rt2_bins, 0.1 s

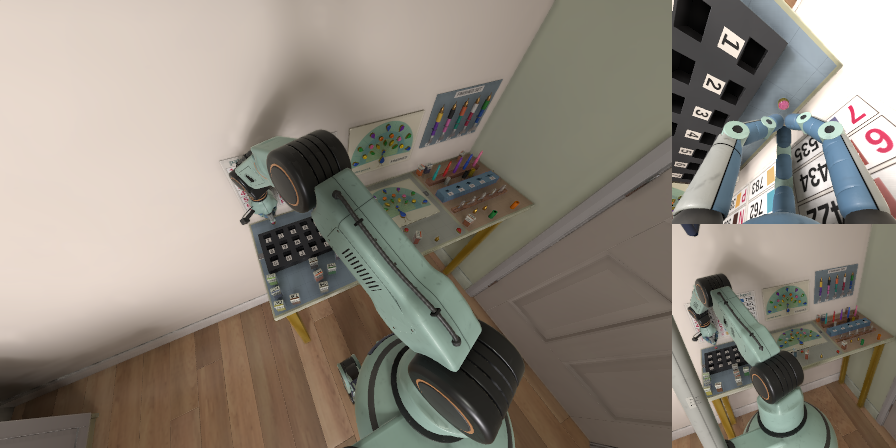R 626 187 861, 20 -7 -98, 98 11 19, 3, tips 0 -9 146, 9 5 146, -9 5 146. Base. Camera 38 179 1532, 54 -25 -81, -42 -91 0

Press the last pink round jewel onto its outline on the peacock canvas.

0 129 128 127 132 129 130 244 128 128 128 128 128 128 128 128 128 128 128 128
